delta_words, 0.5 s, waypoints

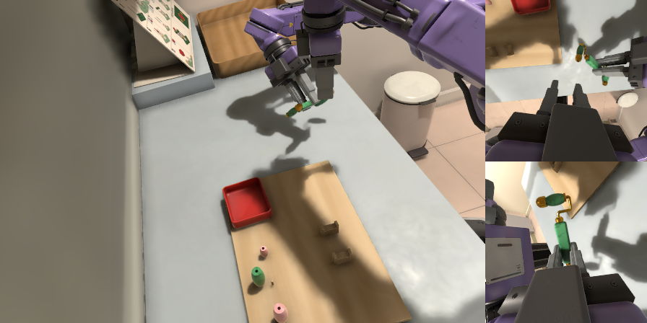R 65 508 660, 40 64 -66, -76 63 15, 19. L 86 404 567, 0 100 0, 8 0 100, 31. Base. Camera 604, -13 71 69, 98 18 0

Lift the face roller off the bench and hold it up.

R left 21 up 8 near 45 tipnear 15 cw 23 tipright 22 close 19 L up 1 B500500500
